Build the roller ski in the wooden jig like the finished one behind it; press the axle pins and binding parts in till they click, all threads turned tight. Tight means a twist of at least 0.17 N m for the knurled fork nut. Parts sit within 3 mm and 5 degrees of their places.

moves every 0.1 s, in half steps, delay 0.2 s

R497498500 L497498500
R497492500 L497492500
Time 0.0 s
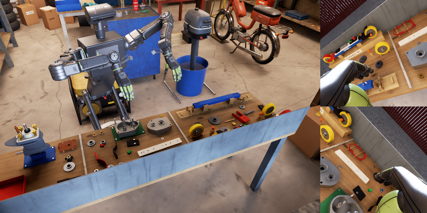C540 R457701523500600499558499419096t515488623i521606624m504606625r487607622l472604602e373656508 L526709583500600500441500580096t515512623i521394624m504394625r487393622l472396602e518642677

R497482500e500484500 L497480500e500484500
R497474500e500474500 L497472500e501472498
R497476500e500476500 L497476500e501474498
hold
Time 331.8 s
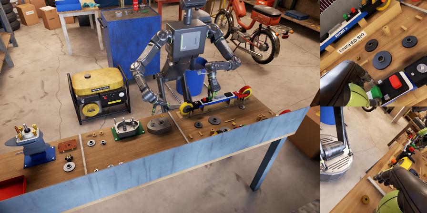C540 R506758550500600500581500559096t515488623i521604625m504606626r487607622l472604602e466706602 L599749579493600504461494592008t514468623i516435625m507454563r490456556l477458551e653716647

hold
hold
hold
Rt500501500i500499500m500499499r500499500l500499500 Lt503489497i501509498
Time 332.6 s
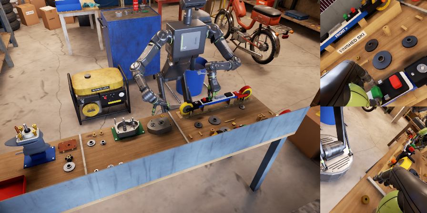C540 R506758550500600500581500559089t515494624i521596627m504600625r487601622l472600605e466706602 L599749579493600504461493592009t514468624i515434626m507454563r490456556l477458551e653716647

Rt500512500i500491500m500488500r500488500l500487502 L503498502t500508500i500493500m500501503r500502502l501501502
Rt500512500i500490500m500488500r500488500l500487501 Lt501508501i500493500m500501506r500501504
Rt500511500i500489500m500488500r500488500l500490500 Lr500502504l501502505
Rt500510500i500489500m500489500r500489500l500492499 Li499499500m499500506r501503504l501503504
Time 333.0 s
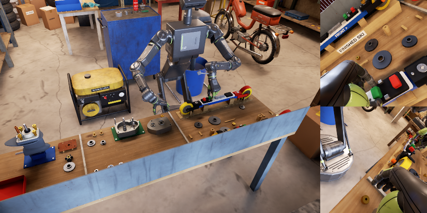C540 R506759550500600500581500559061t515509625i521586626m504585626r487585622l473585610e466706602 L600749579493600505461493592018t513475624i515429626m507455564r490457557l478458552e653716647

Rt500507500i500495500m500495500r500495500l500496500 L500498503t501501500i500501500m499500505r500503504l501502505
Rt500502500i500494500m500496500r500496500l500497500 Lm500501505r500501504l501501504
Rt500499500i500497500m500499500l500499500
Rt500503499i500495499m500497499 Lm500500502r500500502
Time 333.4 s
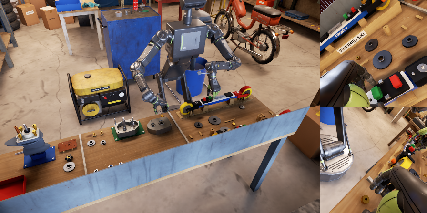C540 R506758550500600500581500559039t515520625i521575626m504574626r487575622l473575609e466706602 L600749579493600504461493592023t515479624i515426626m506456571r490461562l479461557e653716647

Rt500501500i500499500m500499500 Lm500500501r500500502
Rt500502500
Ri500501500
hold
hold
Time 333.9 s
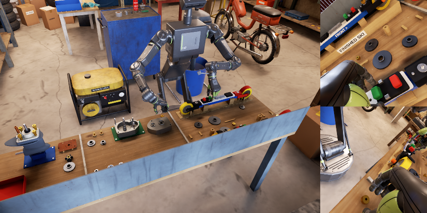C540 R506758550500600500581500559035t515521625i521572625m504572625r487573622l473574609e466706602 L599749579493600504461493592022t515479624i515427626m506457574r490460566l479461559e653716647

L500496503
L500490503
L502480501
L502478501
L500478503
L505484494
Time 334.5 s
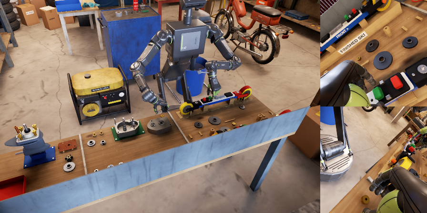C540 R506758550500600500581500559035t515521625i521572625m504572625r487573622l473574609e466706602 L600746579493600504461493592022t515479624i515427626m506457574r490460566l479461559e653715646

L513492477
L516498469
L515500474
L509502485
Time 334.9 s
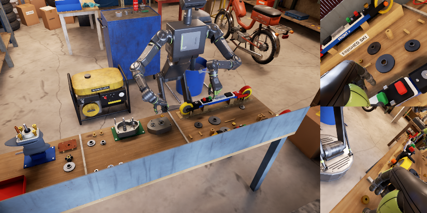C540 R506758550500600500581500559035t515521625i521572625m504572625r487573622l473574609e466706602 L601745575493600505461493592022t515479624i515427626m506457574r490460566l479461559e652713645

L504506495
L502506501
hold
hold
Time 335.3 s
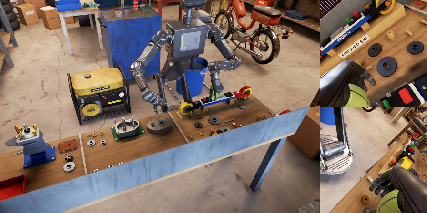C540 R506758550500600500581500559035t515521625i521572625m504572625r487573622l473574609e466706602 L602746573493600505461493592022t515479624i515427626m506457574r490460566l479461559e652713645

hold
L500502503
L500508503
L500514503
L500518503
L502524504
L502530504
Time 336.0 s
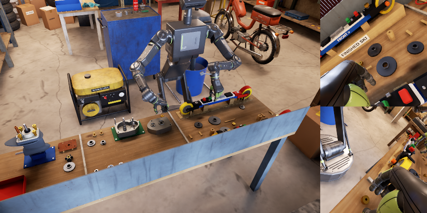C540 R506758550500600500581500559035t515521625i521572625m504572625r487573622l473574609e466706602 L602746572493600504461493592023t514480624i515427626m506457574r490460566l479461559e652714645

L502534504
L502534507t502498501
L502536507
L502538507t503497501
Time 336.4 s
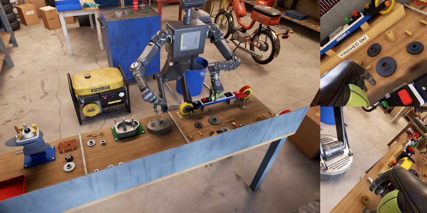C540 R506758550500600500581500559035t515521625i521572625m504572625r487573622l473574609e467706602 L602747572492600505461493592024t513481624i515427626m506457574r490460566l479461559e652714645

hold
Lt504496501
hold
Lt504495502
Lt505495502
L502528507t505495501
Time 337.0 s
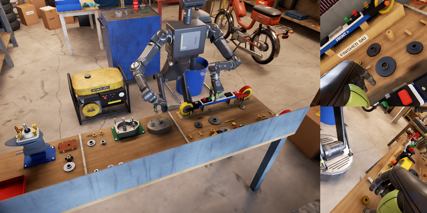C540 R506758550500600500581500559035t515521625i521572625m504572625r487573622l473574609e467706602 L602747572492600505462492592024t513481624i515427626m506457574r490460566l479461559e652714644

L501514506498500499500t505495500
L500502503t505495500
L499490502497500500500
L505478504
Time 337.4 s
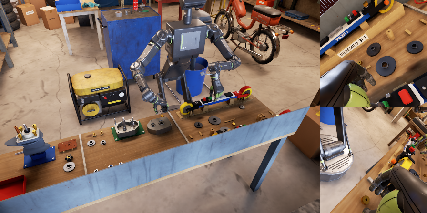C540 R506759550500600500581500559035t515521625i521572625m504572625r487573622l473574609e467706602 L602747572491599506462491592023t514480625i515427626m506457574r490460566l479461559e652714644

L514468508t499501499
L536472515t497503499
L560482524498500499500
L581494532t498502500
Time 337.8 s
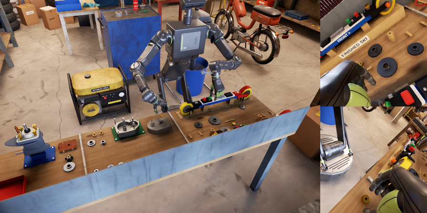C540 R506759549500600500581500559035t515521625i521572625m504572625r487573622l473574609e466706602 L604742572491599505462492592019t518476625i515427626m506457574r490460566l479461559e655712645

L590498534498500499500e562488558
L583500534t499501500e556486556
L566500529498498499500
L541500519
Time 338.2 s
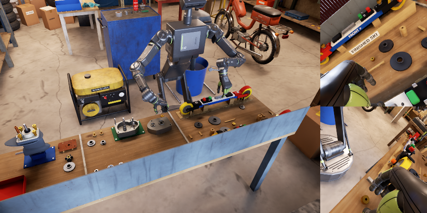C540 R506758550500600500581500559035t515521625i521572625m504572625r487573622l473574609e466706602 L622741579492600504461493592022t516479625i515427626m506457574r490460566l479461559e667710657

L518498509
hold
hold
R503500502
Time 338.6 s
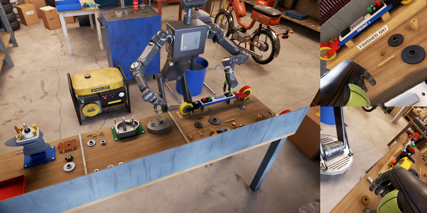C540 R506758550500600500581500559035t515521625i521572625m504572625r487573622l473574609e466706602 L629741582493600504461493592023t515479625i515427626m506457574r490460566l479461559e670710661

R511514506
R518532509 L502498501
R518544509499500502500
R515546507
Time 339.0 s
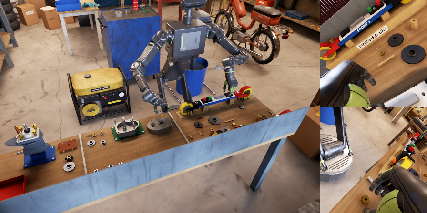C540 R508761550500600500581500559035t515521625i521572625m504572625r487573622l473574609e468708602 L629741582493600504461493592023t515479625i515427626m506457574r490460566l479461559e670710661

R508538506
R502526504
R500512503
hold
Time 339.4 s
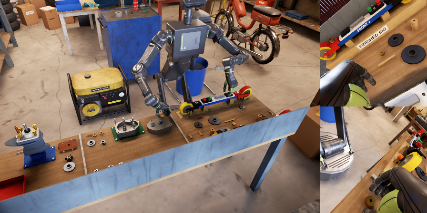C540 R510770551500600500581500559035t515522625i521572625m504572625r487573622l473574609e470711603 L629741582493600504461493592023t515479625i515427626m506457574r490460566l479461559e670710661

L500498503
R500498503t500505500i500495500m500495500r500495500l500495500
hold
Rt500505500i500495500m500495500r500495500l500495500
R502498501t499505500i500495500m500494500r500495500l500495500
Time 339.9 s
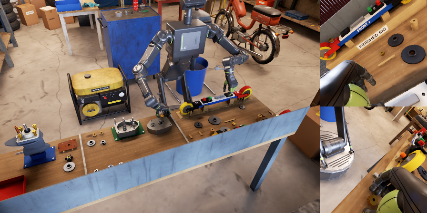C540 R510772551500600500581500559031t515524625i521570625m504570626r487570622l473572609e470711603 L629741582493600504461493592023t515479625i515427626m506457574r490460566l479461559e670710661

Rt499505500i500495500m500495500r500495500l500495500
Rt500505500i500495500m500494500r500495500l500495500
Rt500505500i500495500m500494500r500495500l500495500
Rt500500499i500495500m500499500r500495500l500495500
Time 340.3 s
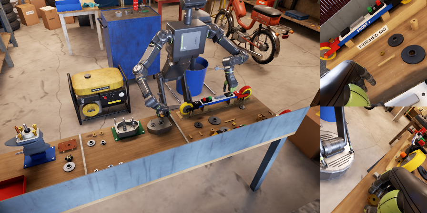C540 R510772551500600500581500559019t515529625i521563625m504563626r487564622l472566609e470711603 L629741582493600504461493592023t515479625i515427626m506457574r490460566l479461559e670710661

Rt500500499i500494500m500500499r500495500l500495500
Rt500506498i500498499m500497498r500494500l500494500
Rt501513497i499497498m500495498
Ri499498498m500496499
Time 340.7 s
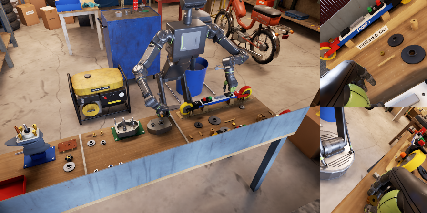C540 R510772551500600500581500559017t515528624i522559626m504562626r487558622l472560609e470711603 L629741582493600504461493592023t515479625i515427626m506457574r490460566l479461559e670710661

Ri499496498m500496499
Rt501511497i500495498m500495498
hold
hold
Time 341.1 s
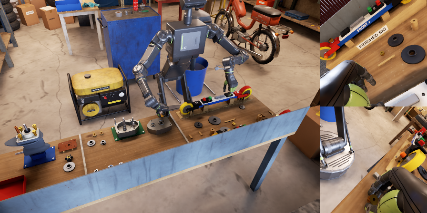C540 R510772551500600500581500559014t515531624i521561625m504562626r487555622l472556609e470711603 L629741582493600504461493592023t515479625i515427626m506457574r490460566l479461559e670710661

R500478503500502500500 L519484527498508499500
R499456504500510500500 L540470553498514496500
R500438510500532500500 L555460573498516496500
R497432513499556502500 L562456580497518498500
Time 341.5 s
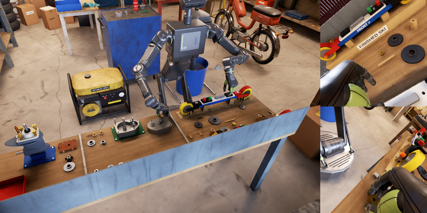C540 R510769551500600500582500557014t516532624i521560625m504562626r487555622l472556609e468710603 L632739585494600504464494593023t515479625i515427626m506457574r490460566l479461559e675707667

R495424516500568500500 L564454584497518498500
R494418518500570500500e422452549 L564454584497516498500
R493416520500570500500e425442551 L562454580498516496500
R494416521501570498500t499512497i499493499m501494498e432430549 L560456576498516496500
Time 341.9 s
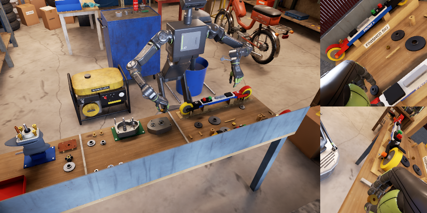C540 R509754553499600500598501520014t516532624i521560625m504562626r487555622l472556609e452703613 L645730602497600502476497597023t515479625i515427626m506457574r490460566l479461559e686697689

R495420519501570498500t499514496i499493498m501493497 L553462566497516498500
R497428518500568500500i499492498 L541472552497516498500
R498440516500568500500 L524484528
R499452512501564498500t501514496
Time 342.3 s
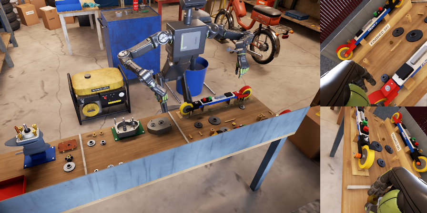C540 R508737557499600500595501468014t515532624i521560625m504562626r487555622l472556609e439686623 L657722617499600500488500599023t515479625i515427626m506457574r490460566l479461559e689681712

R499472504502540497500 L500498500
R499490502501514498500
R499500502t500512497i500494498
Rt500510498i500495499m500494498
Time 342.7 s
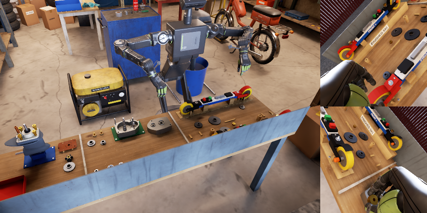C540 R508728559500600500577500437014t515532624i521560625m504562626r487555622l472556609e436675627 L659721619500600500490500600023t515479625i515427626m506457574r490460566l479461559e689679713

Rt500510497i500495498
B501506500
B503517501
B506529502
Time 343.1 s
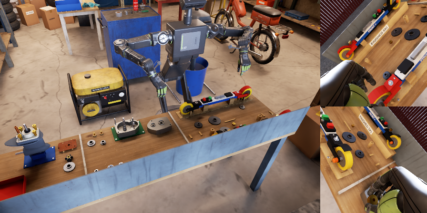C540 R508729559500600500577500436014t515531625i521560625m504561626r487555622l472556609e437675627 L658720619500600500490500600023t515479625i515427626m506457574r490460566l479461559e689679713

B508540502
B509549503
L506502502 B510556503
B511559503
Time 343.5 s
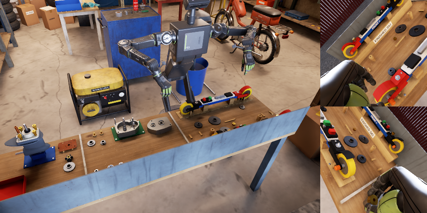C540 R522729561500600500578500437014t515531624i521560625m504561626r487555622l472556609e453675629 L672720622500600500490500599023t515479625i515427626m506457574r490460566l479461559e705678718

R497498500500502500500 B511560503
B510558504
B510555503
B509549503
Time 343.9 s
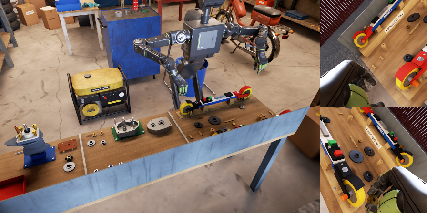C540 R550729565500600500578500437014t515531624i521560625m504561626r487555622l472556609e480675633 L699721628500600500489500599023t515479625i515427626m506457574r490460566l479461559e731679723

B507540502
B505529502
B504518501
R490502500
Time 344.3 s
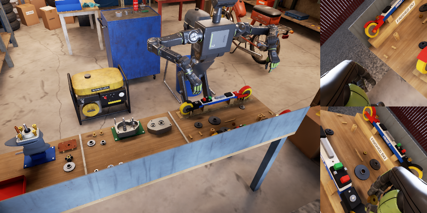C540 R571728569500600500578500438014t515531624i521560625m504561626r487555622l472556609e498675635 L721721633499600500488500599023t515479625i515427626m506457574r490460566l479461559e749679727

hold
hold
hold
hold
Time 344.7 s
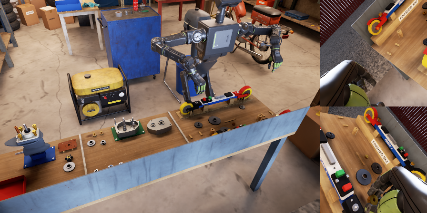C540 R573729569500600500578500438014t515531624i521560625m504561626r487555622l472556609e500675636 L722720633500600500488500599023t515479625i515427626m506457574r490460566l479461559e750679727

Ri499496499m501493497
hold
hold
hold
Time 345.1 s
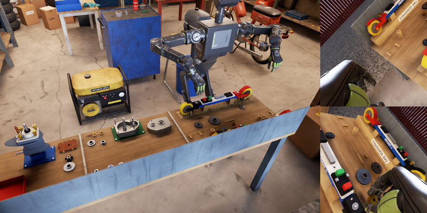C540 R573729569500600500578500438014t515531624i521560625m504561626r487555622l472556609e500675635 L723721633500600500488500599023t515479625i515427626m506457574r490460566l479461559e750679728

R496532502
R496564502 L500498500500502500500
R497574500
R497562500497500500500t501511497i500495498
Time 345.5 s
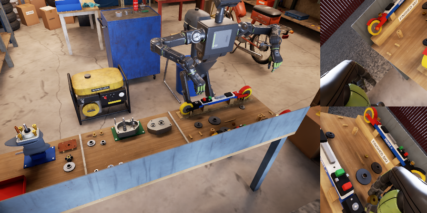C540 R573734569500600500578500438014t515531624i521560625m504561626r487555622l472556609e500677635 L723721633500600500488500599023t515479625i515427626m506457574r490460566l479461559e750679728

R499536502t501512497
R500510503
Rt500512497
hold
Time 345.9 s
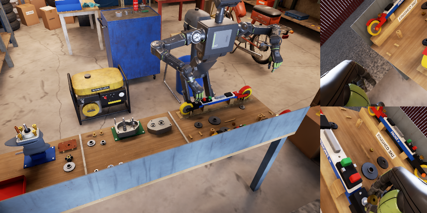C540 R573745569500600499578500438014t515531624i521560625m504561626r487555622l472556609e501681635 L723721633500600500489500599023t515479625i515427626m506457574r490460566l479461559e750679727

hold
R502498501500500503500
R503500500499500504500
R503500500
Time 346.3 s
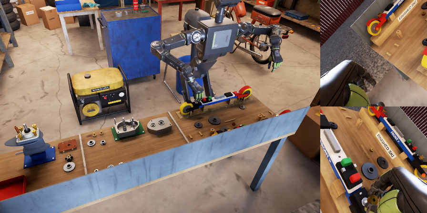C540 R573745569499600499578500438014t515531625i521560625m504561626r487555622l472556609e501681635 L723721633500600500489500599023t515479625i515427626m506457574r490460566l479461559e750679727

R502502501
R500506503
R500508503
R500508503
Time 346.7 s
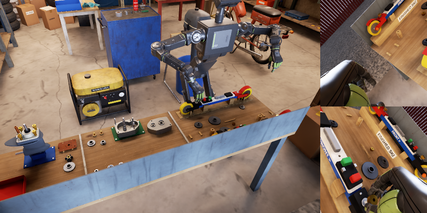C540 R573746569498600499578501438014t515531625i521560625m504561626r487555622l472556609e501683634 L723721633500600500489500599023t515479625i515427626m506457574r490460566l479461559e750679727

R499508502
R499508502
R499508502
R500506503
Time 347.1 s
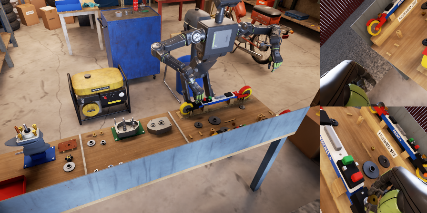C540 R573748569498600499578501438014t515531625i521560625m504561625r487555622l472556609e501684634 L723721633500600500489500599023t515479625i515427626m506457574r490460566l479461559e750679727

R500506503m500492497
Ri500494499
Rt500513496
R499498502t500514495i500494498m501492496
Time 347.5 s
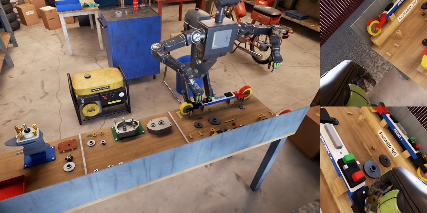C540 R573749569498600498578501438014t515531625i521560625m504561625r487555622l472556609e501685634 L723721633500600500489500599023t515479625i515427626m506457574r490460566l479461559e750679727

Rt500514496
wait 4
Rt500507498i499497499m500496498
Rt500499500i500499500m500499500
Rt500498500i500502500m500502500r500502500l500502500
Rt500496500i500504500m500504500r500505500l500505500
Rt500490500i500511500m500511500r500517500l500513500
Rt500486500i500516500m500515500r500521500l500519500
Rt500490500i500512500m500511500
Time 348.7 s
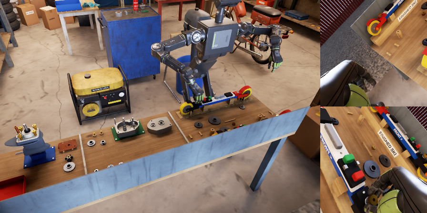C540 R573749569498600499578501438020t515528625i521563625m504564625r487558622l472559609e501685634 L723721633500600500489500599023t515479625i515427626m506457574r490460566l479461559e750679727

Rm500505500l500511500
hold
hold
hold
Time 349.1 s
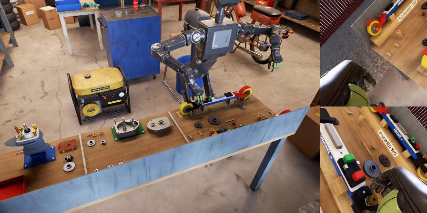C540 R573749569498600499578501438044t515517625i521576625m504577625r487577622l472578609e501685634 L723721633500600500489500599023t515479625i515427626m506457574r490460566l479461559e750679727

hold
R505496496501500498500
R517496488
R522498484500508497500
R520498487501524498500
